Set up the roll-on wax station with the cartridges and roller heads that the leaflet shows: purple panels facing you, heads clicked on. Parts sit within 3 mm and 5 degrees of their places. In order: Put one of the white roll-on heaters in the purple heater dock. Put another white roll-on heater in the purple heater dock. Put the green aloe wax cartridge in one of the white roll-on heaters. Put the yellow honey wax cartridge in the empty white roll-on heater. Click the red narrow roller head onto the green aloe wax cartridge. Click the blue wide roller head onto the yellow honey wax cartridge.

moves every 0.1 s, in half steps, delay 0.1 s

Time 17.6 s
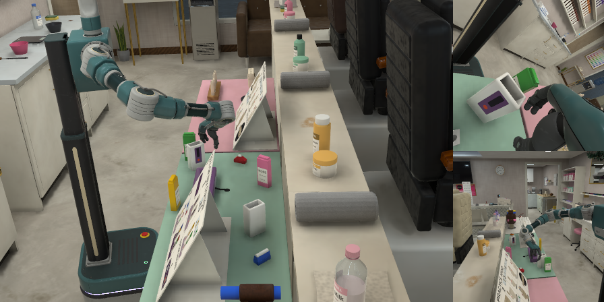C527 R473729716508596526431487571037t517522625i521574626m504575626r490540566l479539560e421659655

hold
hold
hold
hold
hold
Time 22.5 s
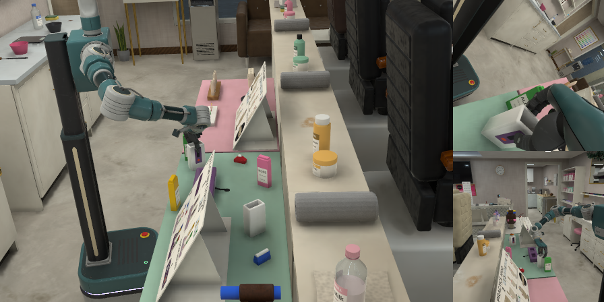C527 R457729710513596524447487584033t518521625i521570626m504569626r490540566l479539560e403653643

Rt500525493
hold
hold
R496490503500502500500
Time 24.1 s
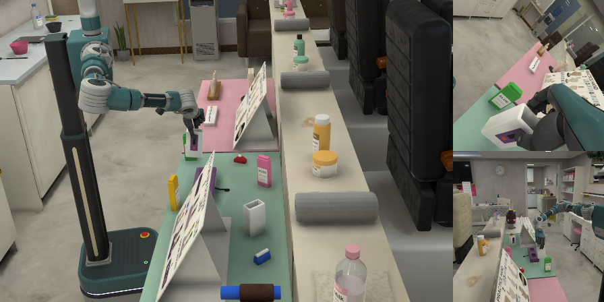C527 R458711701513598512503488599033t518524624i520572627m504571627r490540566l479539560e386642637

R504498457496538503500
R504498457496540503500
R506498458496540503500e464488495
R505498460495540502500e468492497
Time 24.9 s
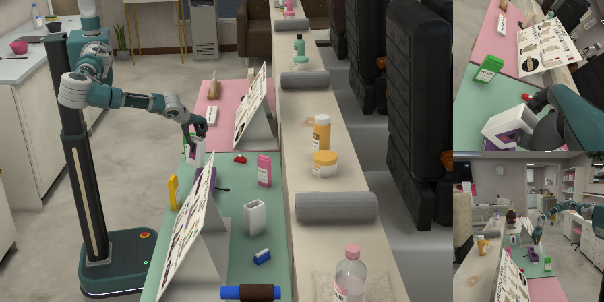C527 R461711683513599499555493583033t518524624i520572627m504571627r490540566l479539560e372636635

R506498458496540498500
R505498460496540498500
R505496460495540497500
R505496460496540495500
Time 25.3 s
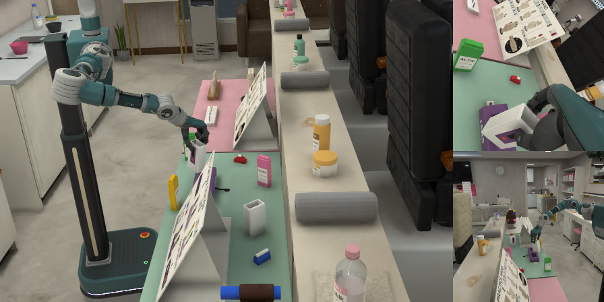C527 R463711674514599493576494565033t518524624i520572627m504571627r490540566l479539560e368633636

R504498457496540495500
R505498460497540496500e484496501
R505498460496540495500
R506498458497540494500
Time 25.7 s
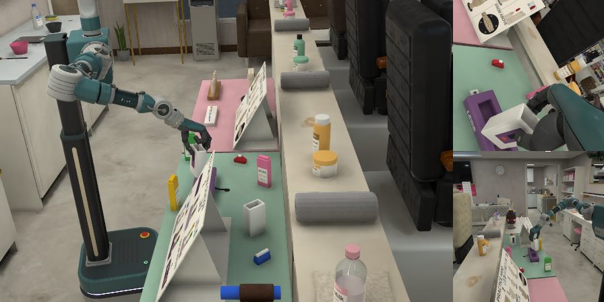C527 R464711666514598488589493545033t518524624i520572627m504571627r490540566l479539560e366631636

R506500458497540494500
R506500458497538494500
R505500460495538493500
R504504466497534494500
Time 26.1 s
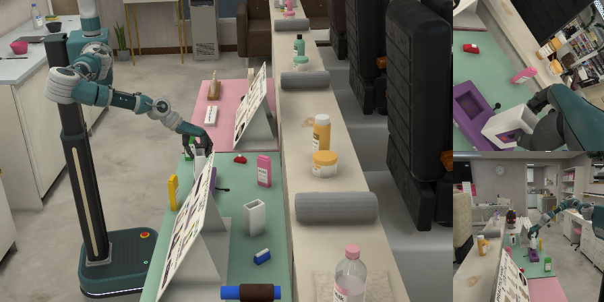C527 R465711657514597482597490520033t518524624i520572627m504571627r490540566l479539560e364633636

R504510475497528494500
R502518483498518495500
R500520491499510497500
R499518497
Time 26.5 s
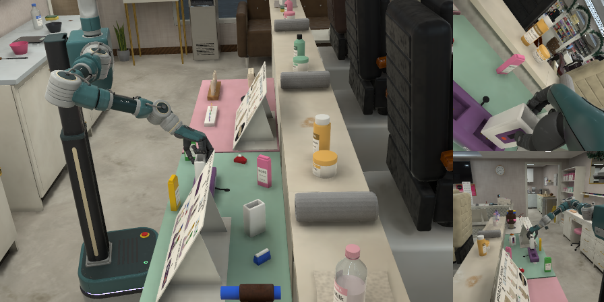C527 R467714651515597479599486503033t518524624i520572627m504571627r490540566l479539560e364635636

R498512499
R499506502498500499500
hold
R498498504
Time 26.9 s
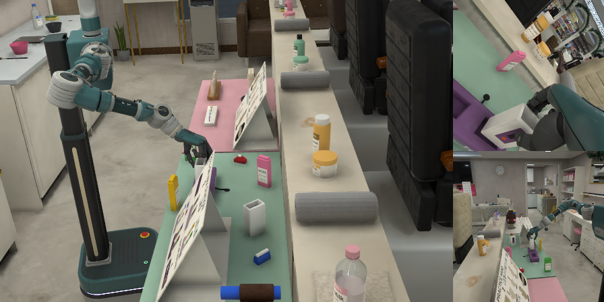C527 R467716651514596478599486502033t518524624i520572627m504571627r490540566l479539560e365636635

hold
hold
R495500504
R495502506499500497500
R495504509
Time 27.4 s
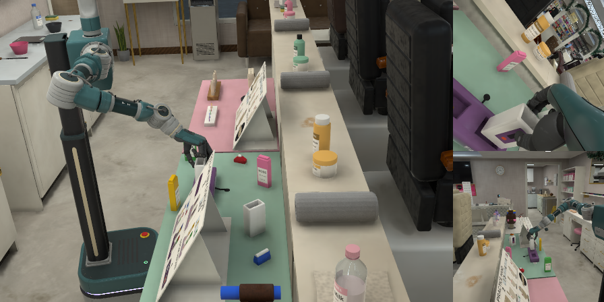C527 R466717651515596478599485502033t518524624i520572627m504571627r490540566l479539560e365636635

R494506511497500496500
R495508509
R497508505
R498510504
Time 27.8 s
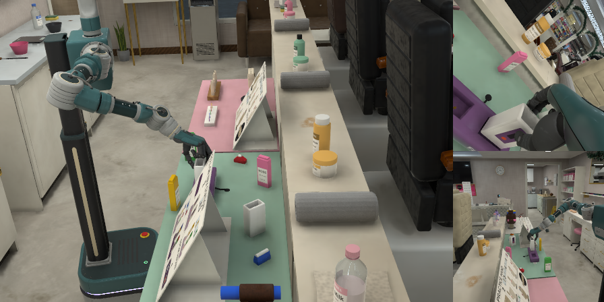C527 R466718652516596477599484502033t518524624i520572627m504571627r490540566l479539560e365637635

R497510501
R497510501
R497510501
R498510504
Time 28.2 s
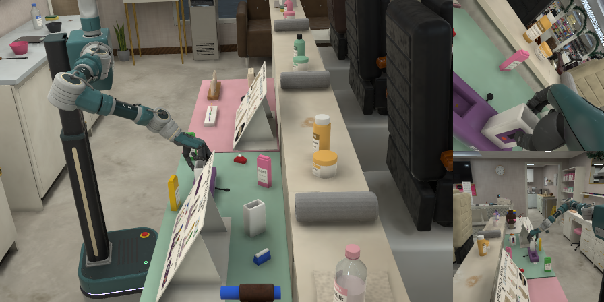C527 R466721652516596477599484502033t518524624i520572627m504572627r490540566l479539560e366638635

R499508502
R499508502
R497510501
R498510504
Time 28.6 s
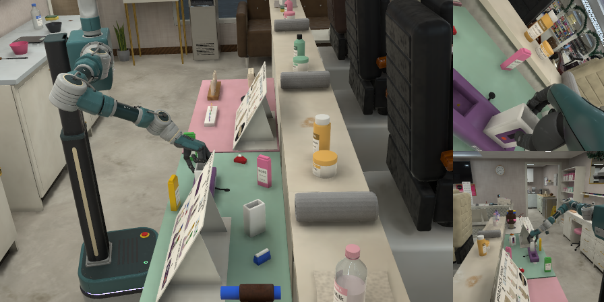C527 R466723652516596477599484502033t518524624i520572627m504572627r490540566l479539560e368638635

R498508504
R499506502
hold
hold
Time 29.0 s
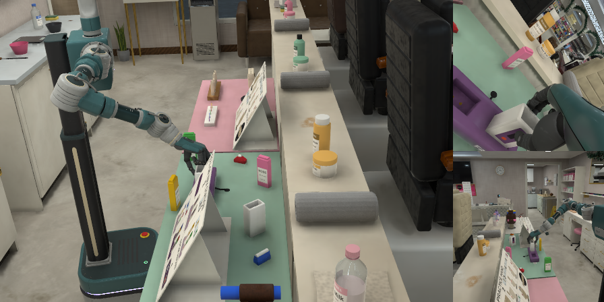C527 R466725652516596477599484502033t518524624i520572627m504572627r490540566l479539560e369639635

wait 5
Rt495485500i500515500m500514500
Rt494477499i499517500
R499500502t494474499i499518499m501514500
Rt497488499i500507499m500507499
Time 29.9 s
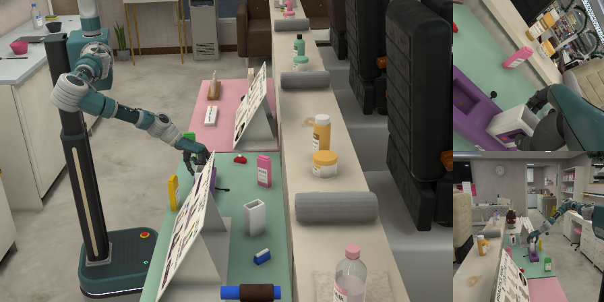C527 R466725652516596477599484502062t513508624i520586627m504584627r490540566l479539560e369639635

R499500502t499501500i501498499m500501499
Rt500507501i501495500
Rt501506500m500498499
hold
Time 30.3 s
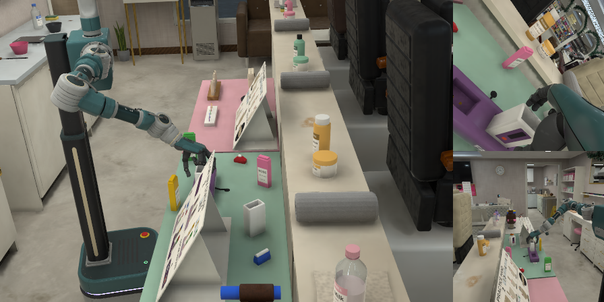C527 R466725652516596477599484502066t511506624i521587626m504586626r490540566l479539560e369639635

Rt500502500
Ri500499499
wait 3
R499490502t503499500i503501500m502501500
R499478502
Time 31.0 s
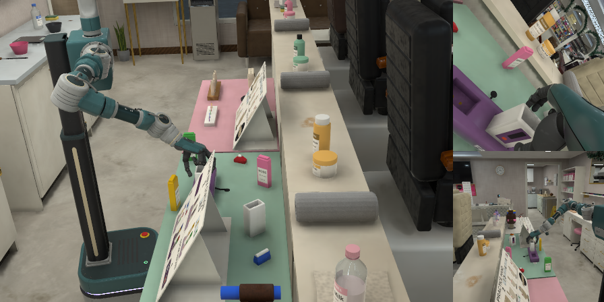C527 R466725652516596477599484502062t512509624i521585625m504585625r490540566l479539560e369639635

R500462500
R502446496498502499500
R512430486498510499500e479496501
R522420475501516498500e484498501
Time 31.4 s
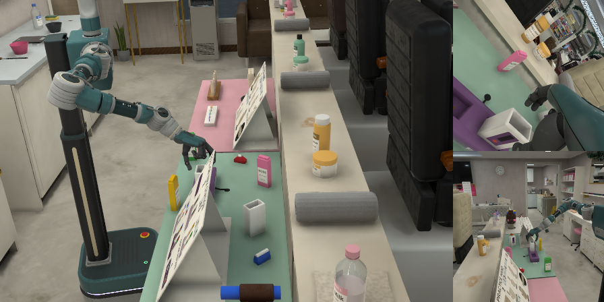C527 R467715651516596476599483500063t514508624i524586625m506586625r490540566l479539560e365637635

R535416464501524498500
R543418452499530497500
R551420445497534496500
R553428442497534496500
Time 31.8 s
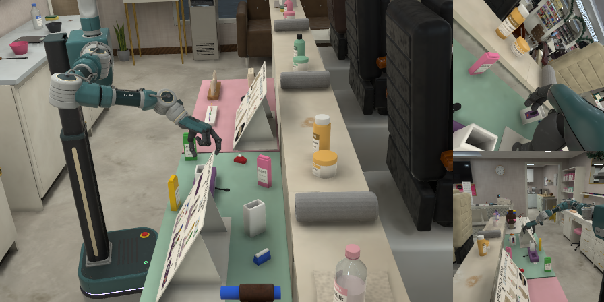C527 R475698641513595473596481481063t515508624i524586625m506586625r490540566l479539560e367638635

R557444435497534496500
R562462429498534495500
R567482422497536494500
R568496421497536494500
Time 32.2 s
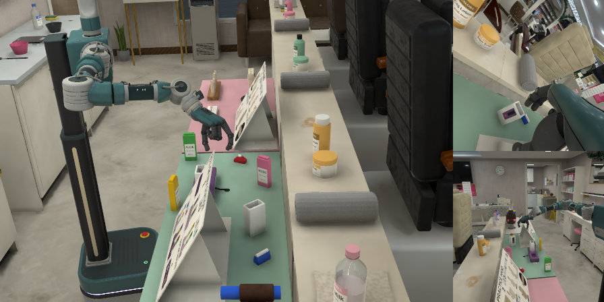C527 R488690626509595470588479458063t515508624i524586625m506586625r490540566l479539560e380641636

R567514422494534495500
R564528425495534493500
R557550430495534493500
R551564436493534492500e589526533
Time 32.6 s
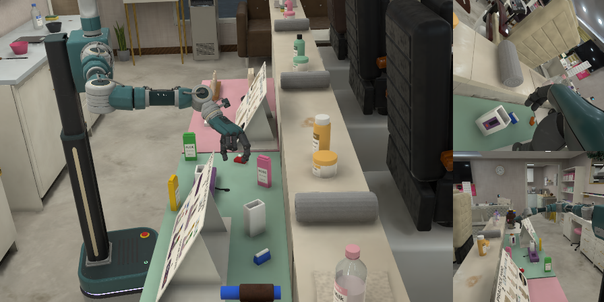C527 R501695610504594467575475439063t515508624i524586625m506586625r490540566l479539560e396645640

R547574444492532494500
R545572449493530492500
R532568460494524495500
R522554471494518495500
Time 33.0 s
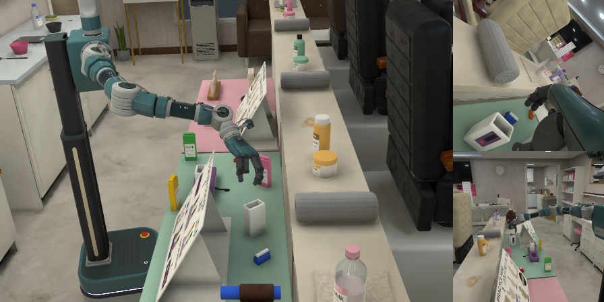C527 R510710600501593464560471425063t515508624i524586625m506586625r490540566l479539560e413652648

R508534484
R501520494
hold
R498500504498500499500
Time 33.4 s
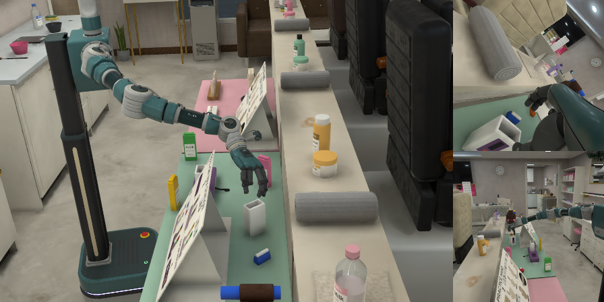C527 R512715597500593462556469423063t515508624i524586625m506586625r490540566l479539560e417655651

hold
hold
R496498503
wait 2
R494496503
hold
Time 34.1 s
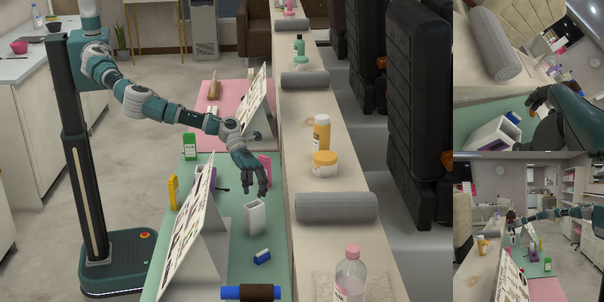C527 R512715597501592462556468424063t515508624i524586625m506586625r490540566l479539560e418655652

hold
hold
R499504502
R499512502
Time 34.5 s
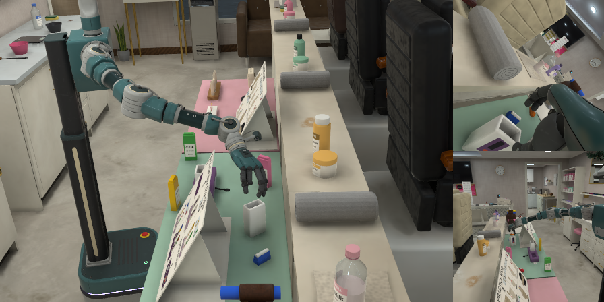C527 R511715597501592462556468423063t515508624i524586625m506586625r490540566l479539560e417655651

R501524503499500502500
R499534502
R499540502
R497542501
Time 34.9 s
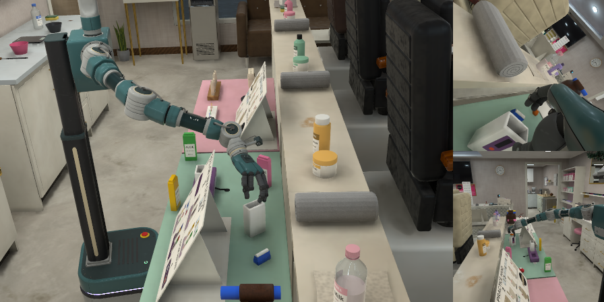C527 R512721597500592462556468424063t515508624i524586625m506586625r490540566l479539560e420658653

R496538503
R496530503
R495518504
R496510503
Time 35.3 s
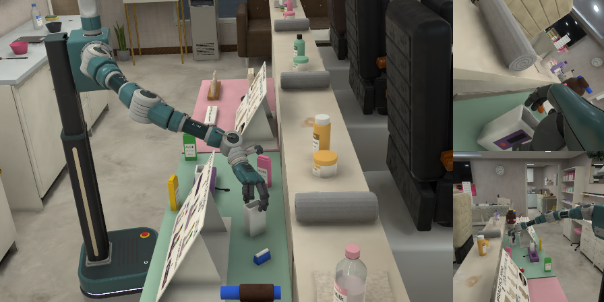C527 R512729597500592462556468424063t515508624i524586625m506586625r490540566l479539560e422662657

hold
hold
hold
Rt502508500i497493500m498493500
Rt503518501i498487501m498488501
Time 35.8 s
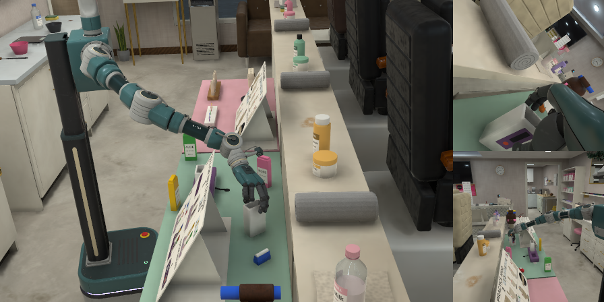C527 R512730597500592461556468424060t515509624i523584625m506585625r490540566l479539560e423663657

Rt502517500i498488500m498488500
Ri499488500m499488500
Rt501508499i500490499m500490499
Rt501512498i500487498m500487498
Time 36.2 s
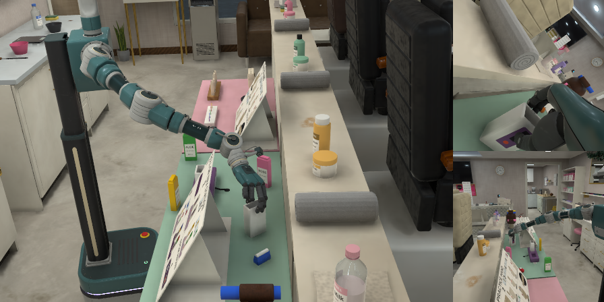C527 R512729597500592461556468424036t517521625i521572626m504572626r490540566l479539560e423663657

Rt502517497i500485497m501486497
Rt502521495i499485497m501485496
Rt501524495i499484496m501484495
Rt501527494m501485494
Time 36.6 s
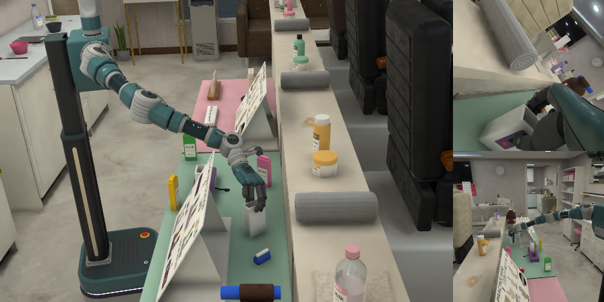C527 R512729597500592461556468424034t517519626i521568626m504568626r490540566l479539560e423663657

Rt501531492i499484495m500485493
hold
hold
R496492503500498500500
